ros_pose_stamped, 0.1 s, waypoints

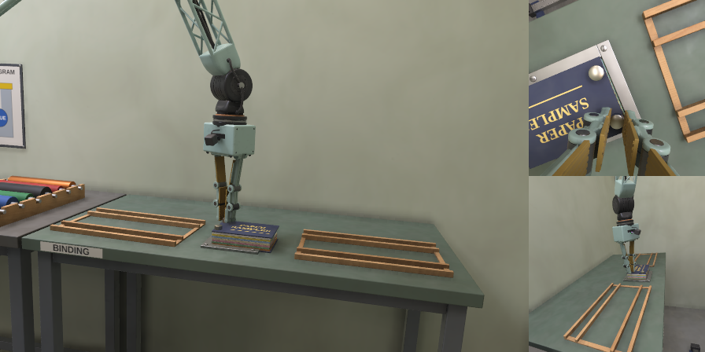R 608 -429 67, 0 0 -100, 37 93 0, 19. Base. Camera -426 -898 369, 93 33 -17, 34 -94 5
pose: {position: {x: 0.6079, y: -0.4289, z: 0.0670}, orientation: {x: -0.189, y: -0.982, z: 0.001, w: 0.002}}
gripper: {position: 0.0187}
base: {forward: 0.0000, left: 0.0000, turn_left: 0.000}

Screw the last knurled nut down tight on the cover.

pose: {position: {x: 0.6081, y: -0.4281, z: 0.0678}, orientation: {x: -0.183, y: -0.983, z: 0.001, w: 0.000}}
gripper: {position: 0.0421}
base: {forward: 0.0000, left: 0.0002, turn_left: 0.000}
